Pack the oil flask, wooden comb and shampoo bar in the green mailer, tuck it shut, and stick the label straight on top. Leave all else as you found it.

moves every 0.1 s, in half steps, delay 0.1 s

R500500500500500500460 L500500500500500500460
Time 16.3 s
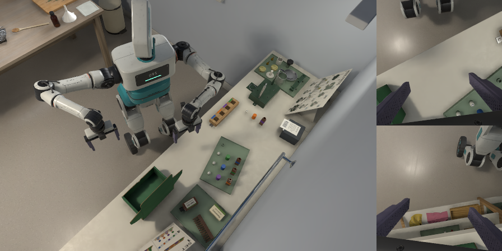C561 R409831401500600500588500548128e344766439 L518831415500600500588500548128e557782477

R510500502501500494460 L507500489494498499460
R523500506501500486460 L515500471487496495460
R541500510504502476500 L531496442473494491466
R558498516506502466500 L548490415458490486500
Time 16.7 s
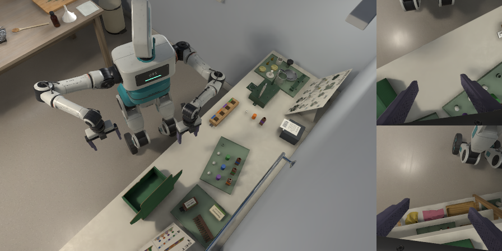C561 R414831403510599502588490547112e342770439 L522831408504599489586502550088e557781478

R573488520507504456460 L567474395445490480500
R583478524508506449460 L581450380434490474500e523488522
R590466526512506441460 L585422381429494470500e525484525
R594454527515508438460 L584400393430498468500e525486525
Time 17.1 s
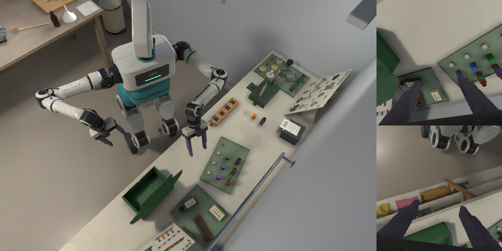C561 R429827407541591506581460543080e339783440 L536823387520586453584510554080e561780481

R588440528516508436470 L576380409430502464500
R582426526518510434500 L568360426431504461500
R574412526522508437500 L552348447434508459500
R567398531521502439500e521566505 L537338466437510456500e524490529
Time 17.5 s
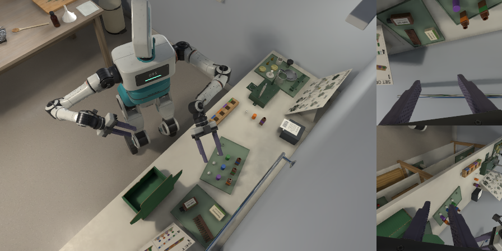C561 R450810414583554512550418528039e342814441 L553791367538537415589512544080e567778487

R561390538522496444500 L522332487440512450500e522490528
R554390542523490450500 L502330507443512447500e522496528
R551394552523486458500 L484334525444514441500e521494530
R549398561521480464500 L465342541448514436500e523498532
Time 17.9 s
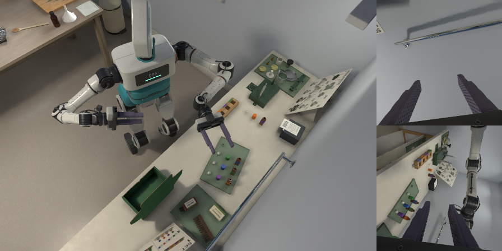C561 R463786423596517524514402514039e347820438 L554755368533484407593491535080e571775494

R544404571521476472500e543502451 L443356556453516433500e522500534
R541412578523472481500 L421370569458518428500e524500537
R541426586523468491500 L402400579467522424500e527496548
R541438594520466501500 L389436584476526422500e528494554
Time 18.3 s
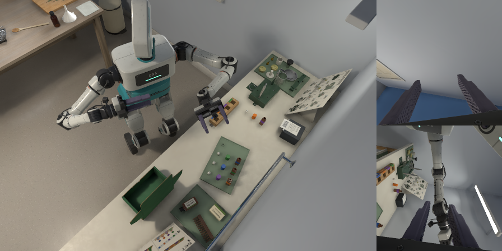C561 R472766440589497545498400498039e358818425 L538727382500447415583453530080e577774503

R544462599520468517500 L382480586488530423500e528500560
R548494598520470538500 L384520587500534424500e529510565
R543516578514480545500 L407544578508530432500e525534549
R532528545509494539500 L438552561511520447500
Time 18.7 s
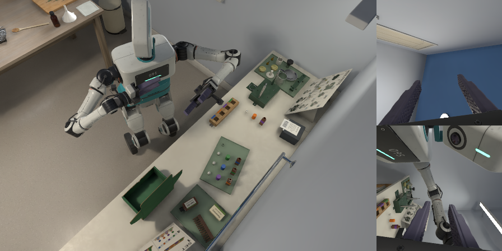C561 R482762461577508563522403486039e375807411 L515729400453458422551415516080e583776515

R525536525508500535500 L457554551512514458500
R522538520508502535500 L463554551512514460500
R526552511508508545500 L472578565513514446500
R529570499509516558500 L482606580516514428500
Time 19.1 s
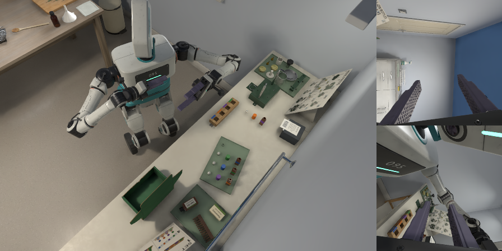C561 R488772465573527563549415479039e380798408 L507743412436486425518402503080e585790519

R526580479510524560500 L510618577514506419500
R518582461509530558500 L542618564512498417500
R507582444507538555500 L579612548513490415500
R498580432508542553500 L610600539510484416500
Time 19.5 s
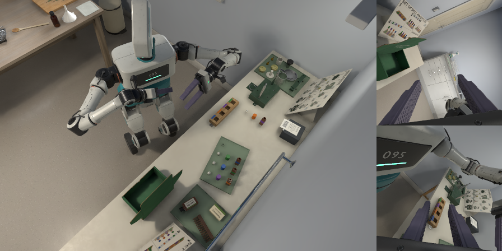C561 R492790458567554550574446460039e383789406 L516769427444534424456410493080e587786532

R487576421509546547500 L631584536511478422500
R478572412510552544500 L643570537514474427500
R467568408510554542500e468478513 L650552545515470432500
R457564405509554539500 L652538554515468438500
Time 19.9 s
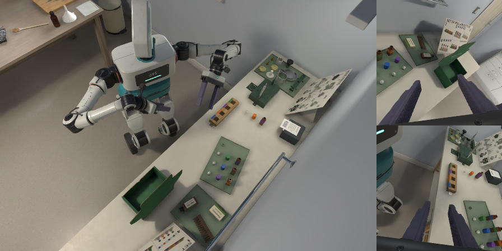C561 R487806439560573531566476429039e378784408 L547784436486561422418448474080e587783544

R452558410508552535500 L649524565518466445500
R452552420509548531500 L644514574521462449500e494490540
R453544431508544525500 L626506576518464459500
R457534442505538520500 L602500572516470467500
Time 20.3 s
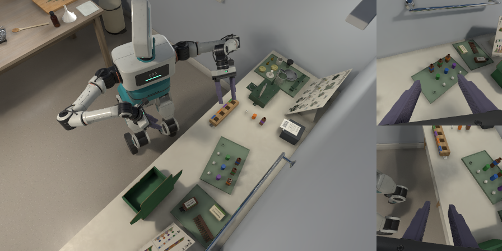C561 R477818421550585517539495408039e371784411 L578788451530568433416486448080e586782554

R465524457505528514500 L571498554512476476500
R476518471504518509500 L547498536508484485500
R487510485501510506500 L524498518506492493500
hold
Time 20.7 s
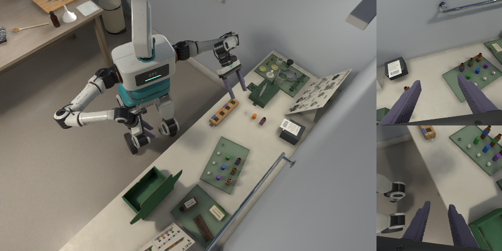C561 R471822414546588511524500403039e368784413 L590787460546567442422500437080e585782557

R500500500 L500500500500498500500
hold
hold
hold
B501500495
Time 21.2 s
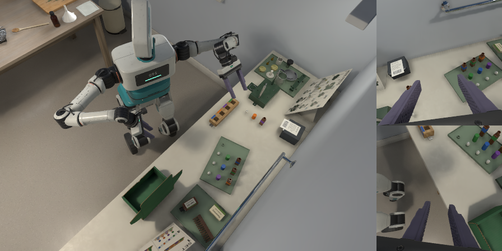C561 R471822414546588511524500403039e368784413 L590787460547567443423500437080e585782557

B502500485
B504500474
R498500500 L499500498 B506500464
R498500500 B508500454
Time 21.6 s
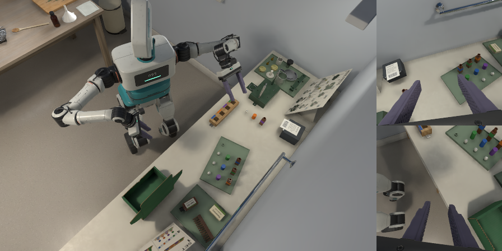C561 R465822412546588508518500402039e361784417 L586787452544567440419500441080e588782545

L499500498 B509499445
R498500500 L499500498 B511499438
B512499432
B512499428
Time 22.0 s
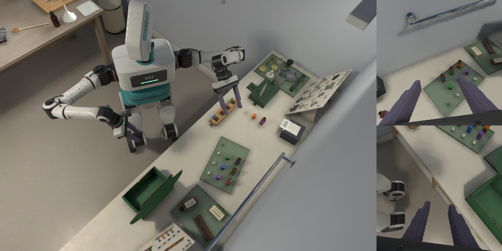C561 R447822407547588500501500400039e345784432 L573787424532567433410500456080e592782514

B512499425
L498500500 B512499423
B512499423
B512500426
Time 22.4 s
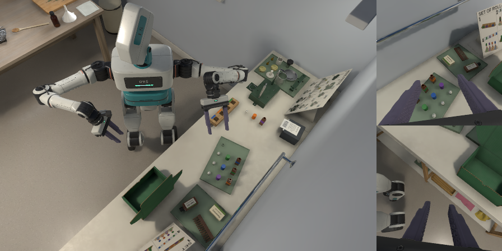C561 R423822406546588489477500403039e329784455 L549787393516567428402500479080e589782476

B512500430
R500500500 B511499435
B510499441
L500498502 B509500449
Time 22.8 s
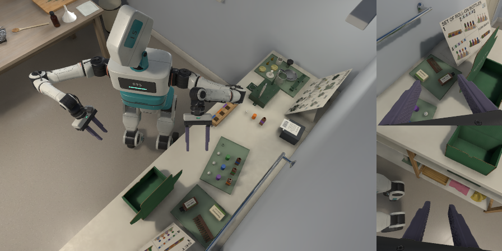C561 R401822410542588480457500410039e320784476 L522788370500567426400500500080e579782444

R502500500 B507500458
B505500468
L501498502 B503500479
B501500490
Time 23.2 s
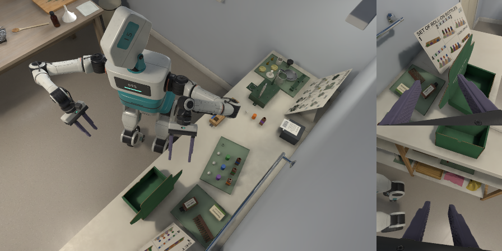C561 R389822414540588475447500415039e317784488 L505787361491567426401500512080e571782429

R502500499 L504500501
hold
hold
hold
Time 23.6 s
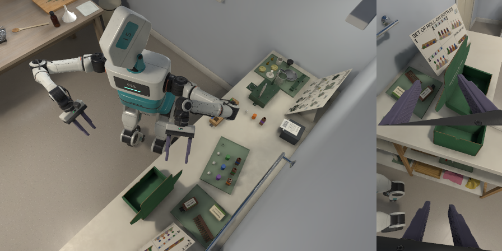C561 R389822415539588474446500416039e317784488 L504787360490567426401500513080e571782429

L505506497502504499489
L510514494503508497500
L517526488507514496500
L525538481510522494500
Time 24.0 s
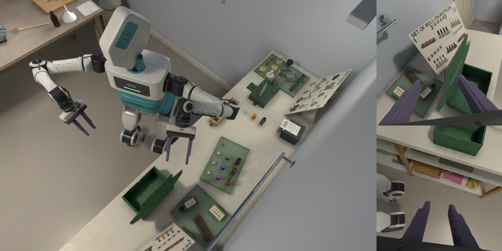C561 R389822415539588474446500416039e317784488 L505789359488569428401501517069e573783432

L537552476515530491500
L546562472517536490500
L551570467519540488500
L554576466520542486500
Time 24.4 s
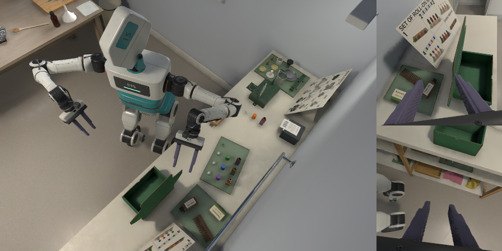C561 R389822415539588474446500416039e317784488 L514802354478578441409504541069e577787438

L549580460518542486500
L540582456517538488500
L525584455515532489500
L515588454513528489500
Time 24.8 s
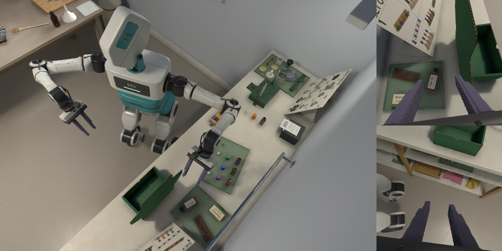C561 R389822415539588474446500416039e317784488 L524820344470587462426504567069e573788432

L509590455511526490500
L508590459511526490500
L507578463508522492500e462508452
L505564470506516493500
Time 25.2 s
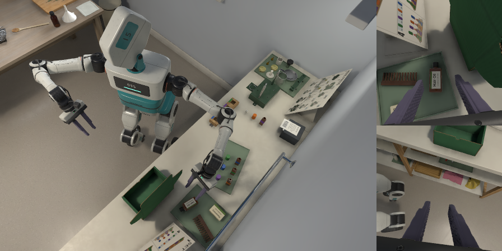C561 R389822415539588474446500416039e317784488 L526839335469592477441501581069e565791421

L503544480503512495500
L501526486503508497500
L502510492
hold
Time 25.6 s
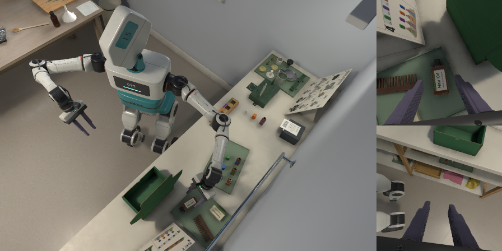C561 R389822415539588474446500416039e317784488 L527848331470594483448499586069e561792416

hold
hold
L498508500
L495518497
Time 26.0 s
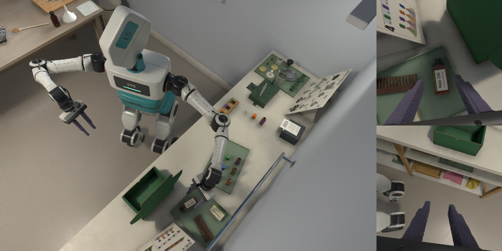C561 R389822415539588474446500416039e317784488 L527848331470594482448500585069e561792416

L491536496
L489550495
L491554496
L493552496500498500500
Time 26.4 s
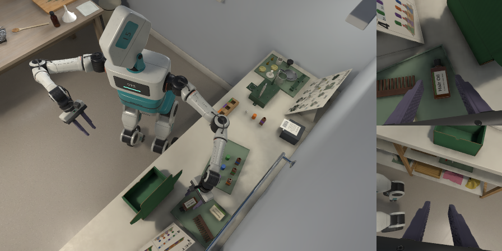C561 R389822415539588474446500416039e317784488 L525855330470594482448500585069e560795416

L497548497
L499544498
L500532500
L500522500
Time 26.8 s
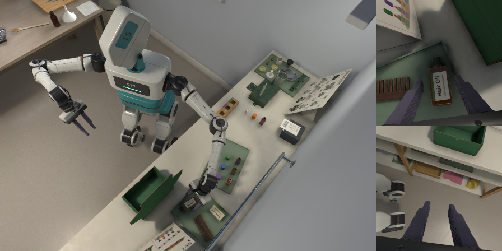C561 R389822415539588474446500416039e317784488 L524867329470594482447499585069e558799415

hold
hold
hold
L500500500500500500464
hold
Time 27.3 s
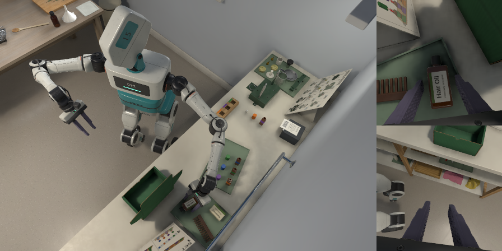C561 R389822415539588474446500416039e317784488 L524869329470594482447500585069e558799415

hold
hold
hold
hold
hold
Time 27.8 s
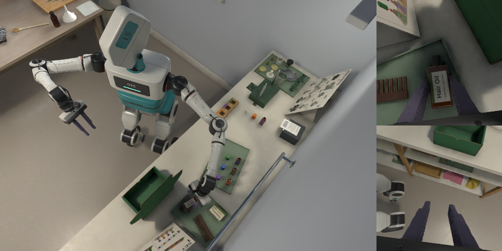C561 R389822415539588474446500416039e317784488 L524869329470594482447500585045e558800415

hold
L500496500
L502488500
L504472501
L505456503
L507442506
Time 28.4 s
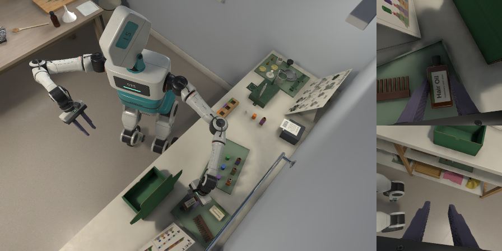C561 R389822415539588475446500416039e317784488 L525865330471594482447500585045e559799415

L509428506
L511426507
L507436506
L505452503
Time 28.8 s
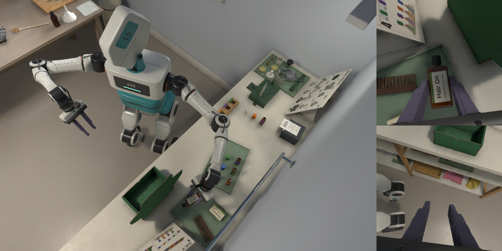C561 R389822415539588474446500416039e317784488 L527849331470594482447500585045e561793416

L504470501
L502484500
L500494500
hold
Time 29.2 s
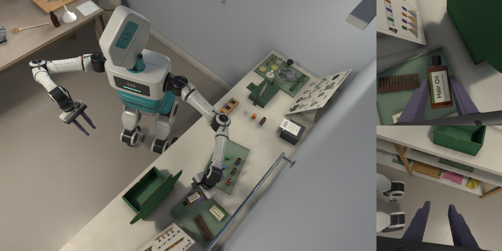C561 R389822415539588475446500416039e317784488 L527844331470594482447500585045e561792416

hold
L498492508498496500500
L498482518498492500500
L495464530500486500500
L491450543502478500500
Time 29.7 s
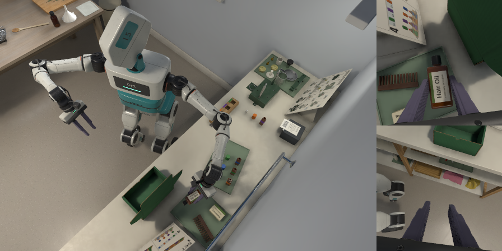C561 R389822415539588475446500416039e317784488 L527842334472594480444501583045e564791420

L488436557502472500500
L488426567502468500500
L487422571502466500500
L484424572502464500500
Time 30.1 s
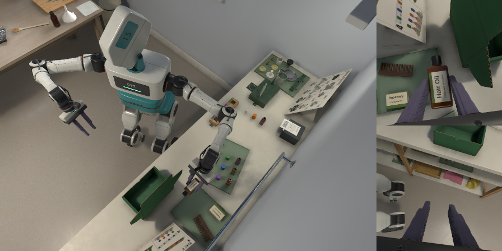C561 R389822415539588475446500416039e317784488 L525827347477594474426501568045e571788429

L482424572502464500500
L477428570502462500500
L459440568502460500500
L437458563502458500500e483478477
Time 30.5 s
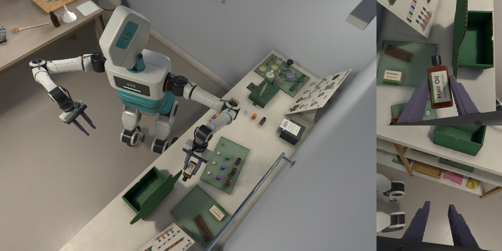C561 R389822415539588475446500416039e317784488 L521812361484594469412501547045e573786432

L418484550502458500500
L407506537502460500500
L403526519502462500500
L404538503500464502500
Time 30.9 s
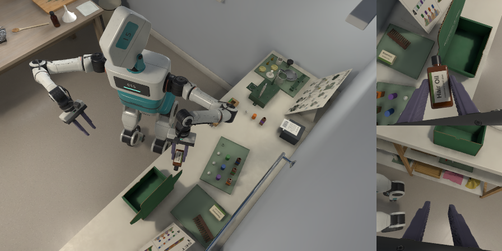C561 R389822415539588475446500416039e317784488 L501809373496594466401501513045e563780420

L409546484500462502500
L417550467500458502500e418484439
L430552448500456502500e422482450
L441554436500458502500
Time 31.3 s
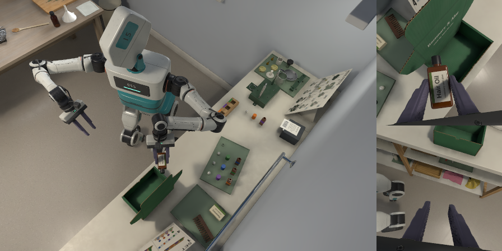C561 R389822415539588475446500416039e317784488 L482820368507594467402501482045e546777406

L449556430500458502500
L452556427498458500500
L453556425498460501500
L453556425498460501500
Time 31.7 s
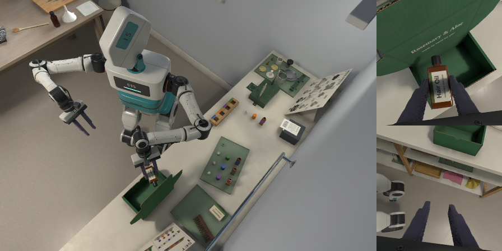C561 R389822415539588474446500416039e317784488 L471832352517594471413501452045e526781397

L456560427498460501500
L460564435496464501500
L474574455496476499500
L488580474498488500500
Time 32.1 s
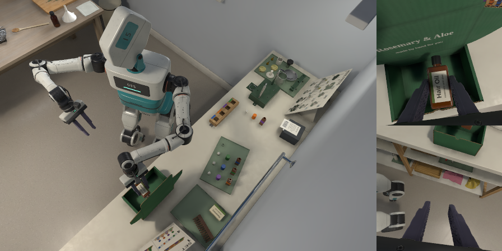C561 R389822415539588474446500416039e317784488 L461846338525594477430501429045e506787394

L499580487
L504576493
L503560497
L502542499
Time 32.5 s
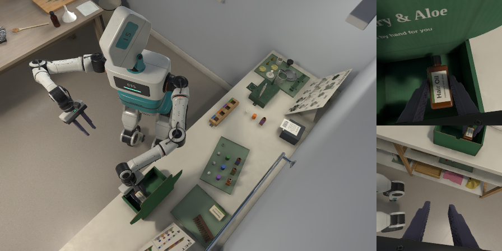C561 R389822415539588474446500416039e317784488 L461864335525594477432501427045e504795395

L500530500
L500524500500500500516
L500514500
hold
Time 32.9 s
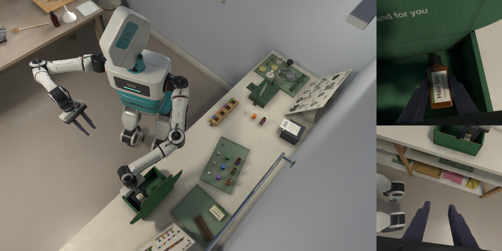C561 R389822415539588474446500416039e317784488 L461870335526594477432501427046e504798395

hold
hold
hold
L500488500
L500474502
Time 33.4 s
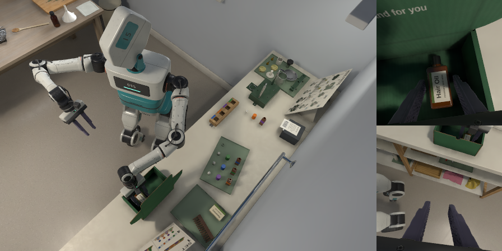C561 R389822415539588474446500416039e317784488 L461870335525594477432500427061e504798395

L500454502
L500434502
L501414504
L509406513500500500516
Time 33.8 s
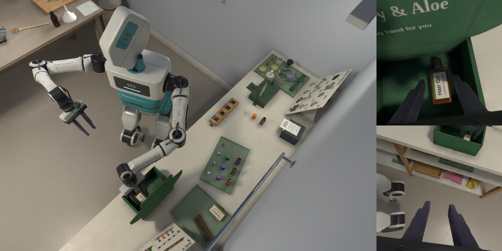C561 R389822415539588475446500416039e317784488 L461860336525594477432500427061e505793394

L536426531
L563454553
L579474565
L582484568e601490523
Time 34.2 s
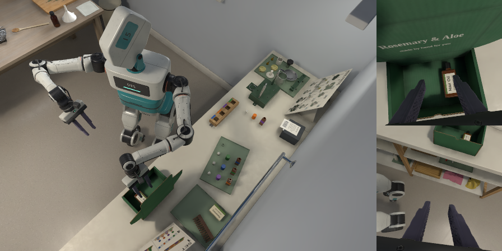C561 R389822415540588475446500416039e317784488 L470843344525594476432499427068e523786396

L582490568e600494531
L584492570e590500534
L584492570e590496543
L584490570e585500548
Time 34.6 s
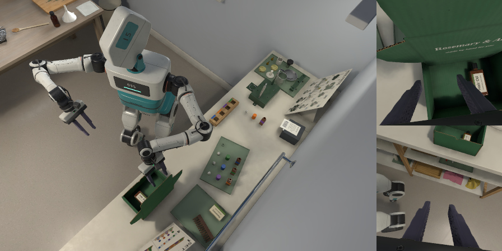C561 R389822415540588475446500416039e317784488 L488841359525594475432499427077e544784404

L584490570e585502556
L584492570
L584490570
L585490564
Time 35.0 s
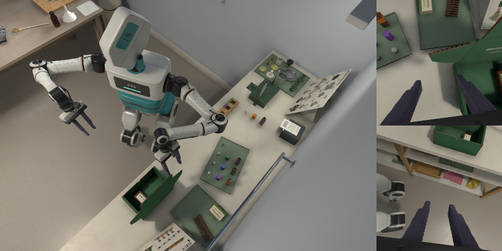C561 R389822415539588475446500416039e317784488 L507838374525594475432499427077e562785418

L592492535
L597494499501500496500
L588500460497502495500
L575508430497502495500
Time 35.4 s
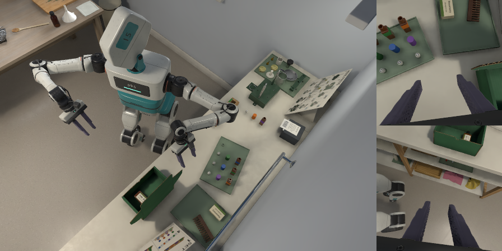C561 R389822415539588474446500416039e317784488 L527836379526593475431500427077e574788433

L564514415497502495500
L556518407495502495500
L552520404495502495500
L550520403495502495500e483496475
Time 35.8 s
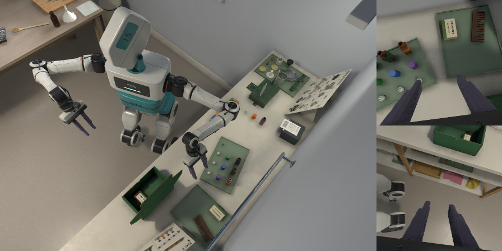C561 R389822415539588474446500416039e317784488 L539839362528592473430500428077e574789433

L550520403495502495500
L550520403493504494500
L550522405
L548520407493502496500
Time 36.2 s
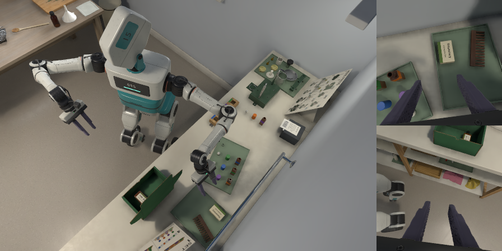C561 R389822415539588474446500416039e317784488 L552844339530590470429501430077e567789423

L543516416493502496500
L536514430495504497500
L524508450
L513506470497502497500
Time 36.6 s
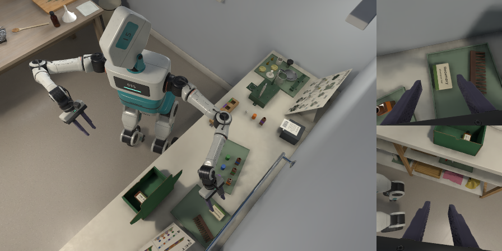C561 R389822415539588474446500416039e317784488 L561847324531589468428500431077e562789417

L504504484
hold
hold
hold
